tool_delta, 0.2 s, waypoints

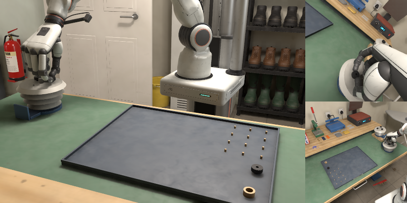R -351 335 1050, -1 100 -1, -35 -1 -94, 5, tips 13 47 154, 34 84 158, 9 63 98, -14 59 88, -31 58 79. Base. Camera 1263, 0 36 93, 100 0 0

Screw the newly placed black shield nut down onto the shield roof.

R500500501500500500496t511503498i494496497m500500501r500500500l501500499
